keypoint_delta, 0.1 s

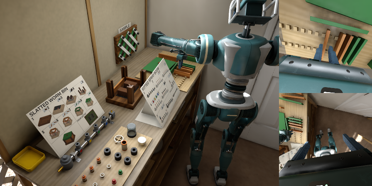R 729 503 1550, 0 100 0, 100 0 -8, 110. L 330 888 1568, 0 100 -1, 49 1 87, 20. Base. Camera 1835, -1 59 80, 100 1 0

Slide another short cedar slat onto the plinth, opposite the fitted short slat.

R500500500 L500509500500500500500500500 B500500500
